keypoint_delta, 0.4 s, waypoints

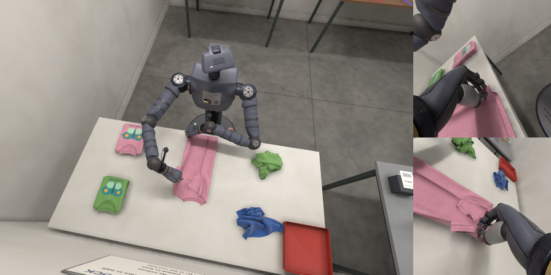R -181 1175 276, -4 100 1, 94 4 -34, 0, tips 16 42 122, 21 57 125, 4 57 124, -12 54 122, -28 56 109. L -105 1248 608, -18 98 3, 97 18 -17, 4, tips 15 -40 122, 21 -59 124, 4 -59 124, -13 -56 122, -28 -58 109. Base. Camera 1298, 0 91 42, 100 -1 0

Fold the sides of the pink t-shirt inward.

R524486495498500501498500501t500504499i500496499m500499500r500499500l500499500 L512497498492499502501500501t500497499i500503499m500501500r500499500l500500500 B500500500
